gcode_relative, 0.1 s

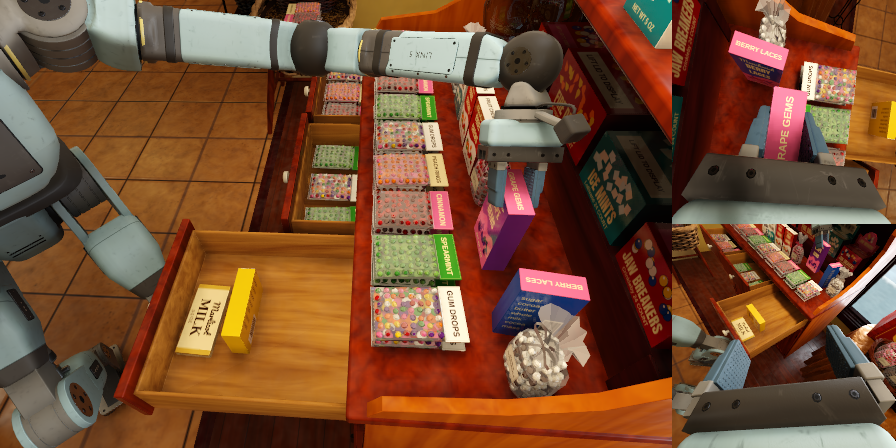R 545 -53 1157, -3 91 -41, 91 19 36, 94. L 693 627 1022, 44 -43 -79, -70 -71 0, 34. Camera 820 210 1443, -48 38 -79, 66 75 -4

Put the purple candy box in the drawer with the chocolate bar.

T2 G91 G1 X-1.2 Y-1.5 Z2.9 A0.0 B0.0 C0.0 S28.9
